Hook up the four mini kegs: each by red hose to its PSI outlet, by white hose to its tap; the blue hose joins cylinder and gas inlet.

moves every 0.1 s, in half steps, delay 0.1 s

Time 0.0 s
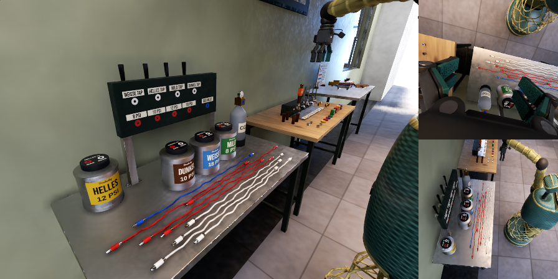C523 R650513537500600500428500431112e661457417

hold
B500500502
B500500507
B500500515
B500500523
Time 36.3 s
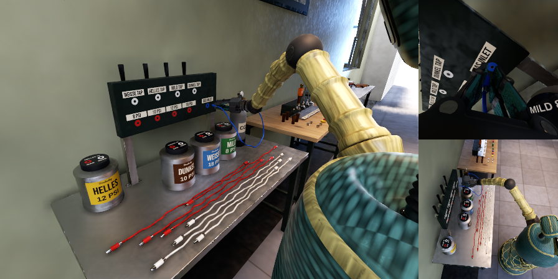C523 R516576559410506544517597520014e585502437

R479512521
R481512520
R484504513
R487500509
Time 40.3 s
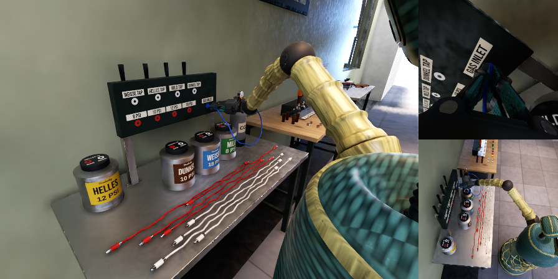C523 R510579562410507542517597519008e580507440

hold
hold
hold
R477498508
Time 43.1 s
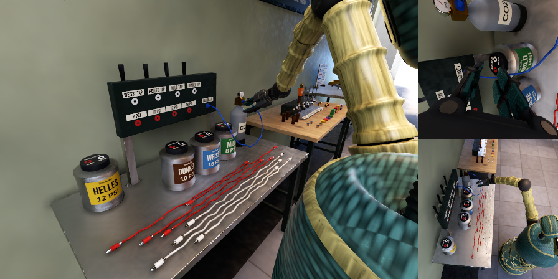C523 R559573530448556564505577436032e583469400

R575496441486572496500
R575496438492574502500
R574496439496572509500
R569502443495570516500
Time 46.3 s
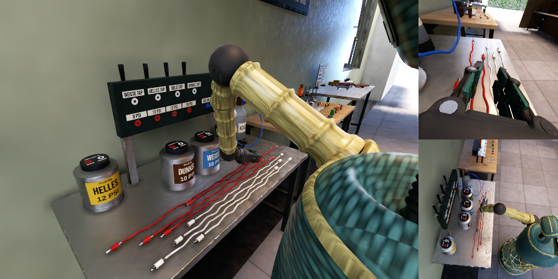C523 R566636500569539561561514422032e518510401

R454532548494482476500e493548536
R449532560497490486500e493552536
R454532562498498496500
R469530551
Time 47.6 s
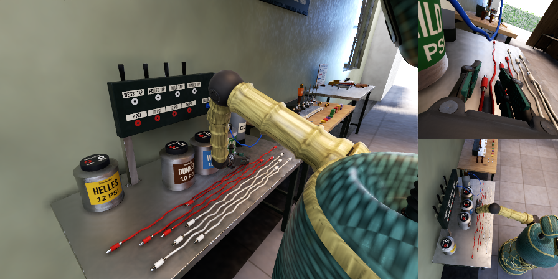C523 R556649519566531568572500431027e517529416

R500508512500492500500
R490504510500488500500
R490510508
R496516502e498514505
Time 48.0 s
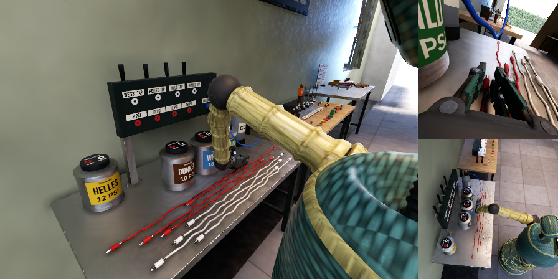C523 R556652522562531572576500435020e517532416

R500512500500498500500e501510506
hold
R500502500500500500490
R500502500500500500490
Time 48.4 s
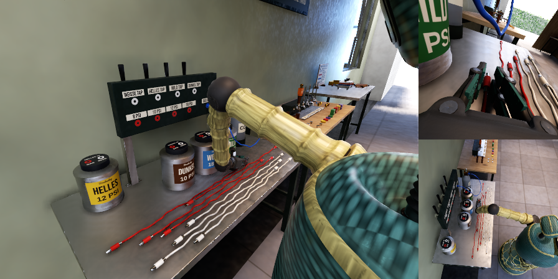C523 R555654522561531573577500436020e516534417

R500502500500500500484
hold
hold
hold
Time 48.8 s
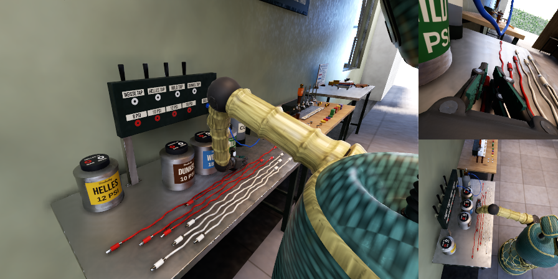C523 R555654522561531573577500436014e516534417

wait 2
R501492497
R503478494
R509456479501502502500
R514440460501504506500
R513432445502512517500e525412466
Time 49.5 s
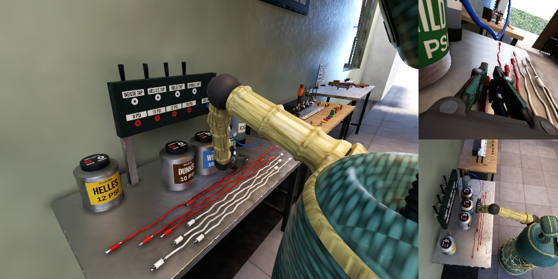C523 R556650520561531573577500436014e516529414

R505428438502522529500
R489424442503534542500
R475420450503542551500
R466418455503546555500e610384492
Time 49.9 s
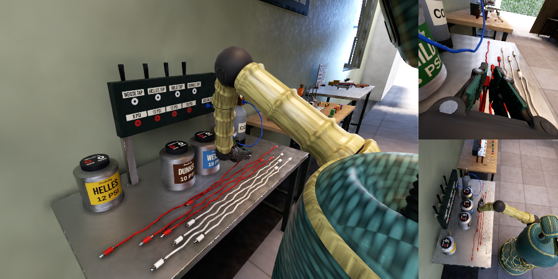C523 R557634508564542565565517426014e524508407

R464418456502546554500e618394494
R462418457498544549500
R461416458497542548500
R461416458496542546500
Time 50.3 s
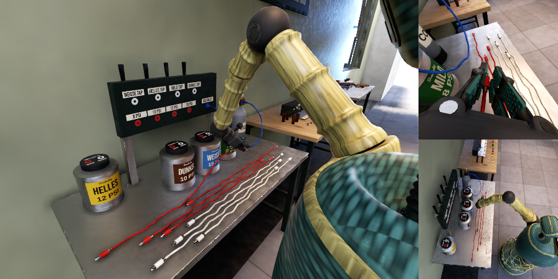C523 R549617499561565545528537411014e546486404

R461416458494542547500
R459420459493542550500e618446494
R455422463494540556500e623454496
R446434477496540564500e623466503
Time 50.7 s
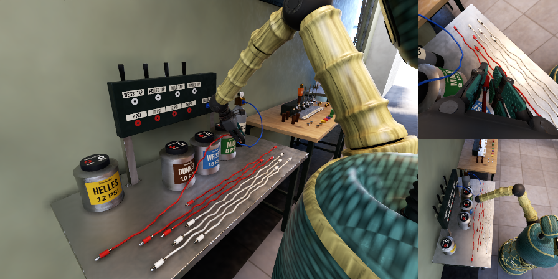C523 R541599490546584527487537408014e569473400

R435450495498540570500e619482517
R418472518498536574500e610504538
R407488535499534573500e594522553
R395496546500526562500e554534561
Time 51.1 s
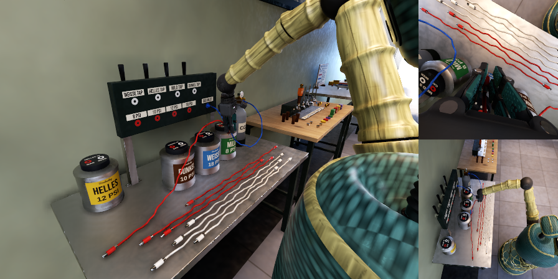C523 R527588488507598519447520417014e592468402

R394498552500518546500
R399498553498510526500
R417498548500504512500
R444500535
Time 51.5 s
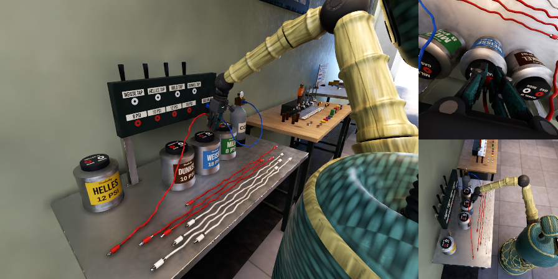C523 R506588499478596519433499426014e595476414

R465498524
R483496511
R495500503
hold
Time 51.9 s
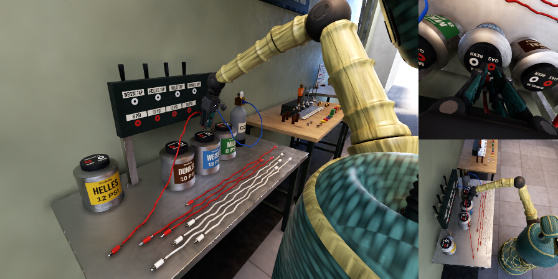C523 R498588505476595520432498426014e590480418

hold
hold
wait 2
R498500501
hold
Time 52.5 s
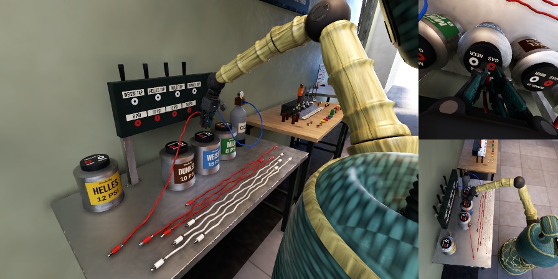C523 R498588505476595520432498426014e589480418

hold
hold
R497510495
R493522492499500503500
R492528490
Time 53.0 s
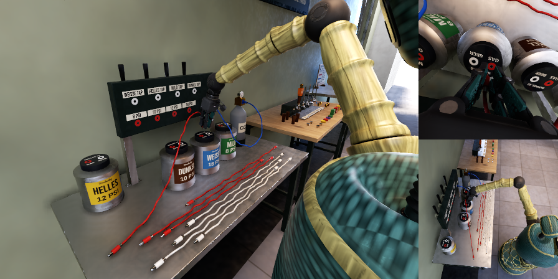C523 R497589505476595520432498426014e589481419

R492528490
R495522491
R498516496
R500512500
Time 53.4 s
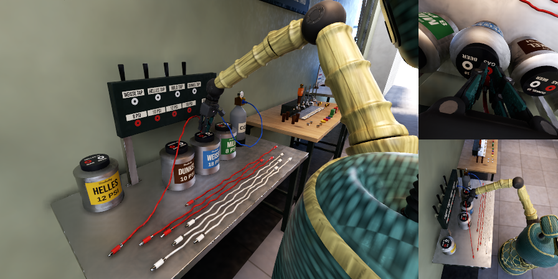C523 R496595503475595519432497426014e587482420

R500512500
R499512498
R499510498
hold
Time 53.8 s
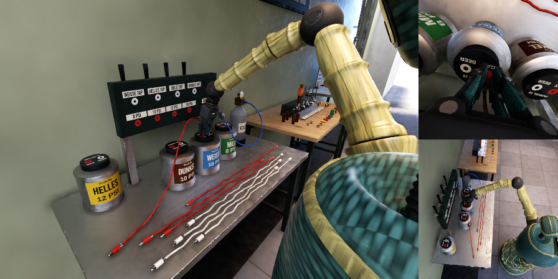C523 R496598503475595519432497426014e587483420

R500504500
hold
hold
R500514500496498497500
R502526499495498496500
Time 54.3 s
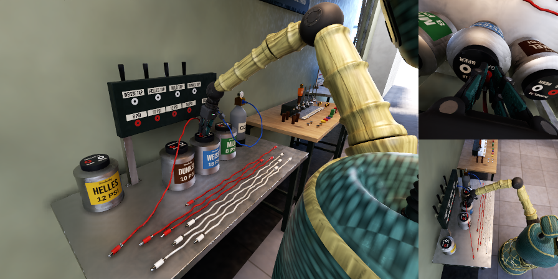C523 R496598503475595520432497426014e587483421

R502534499495500496500
R502536499494500494500
R502540499
R502544499492500493500
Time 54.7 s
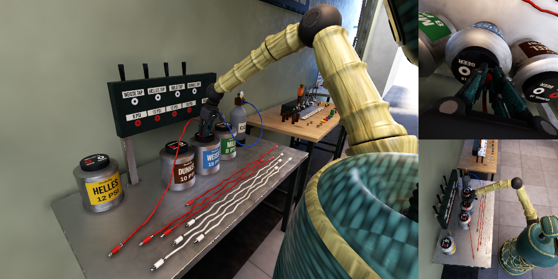C523 R496600503476595519433498426014e586484422

R502536499490500490500
R502536499486500487500
hold
R502536499
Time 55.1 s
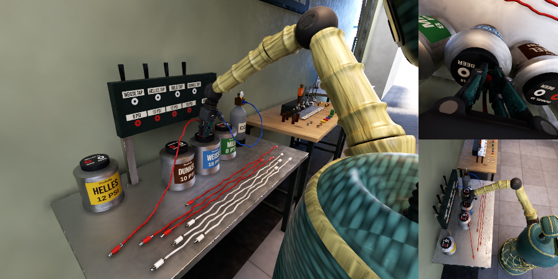C523 R496601503479596516433497426014e584485423

hold
hold
R502522499495500496500
R502510499497500499500
R500502500
